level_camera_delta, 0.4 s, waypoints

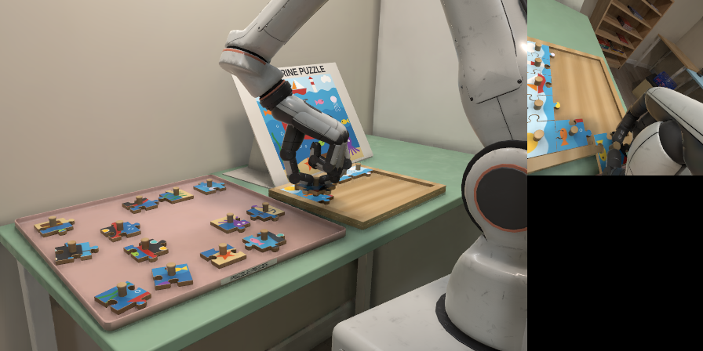R 104 311 915, 1 100 -1, 100 -1 1, 0, tips 25 51 154, 26 80 156, 9 63 90, -14 59 80, -31 59 73. Base. Camera 374, 0 30 95, 100 1 0

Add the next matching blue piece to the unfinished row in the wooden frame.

R540509587500500501500t501505498i501495498m500501499r499501499l500500499 B500500500
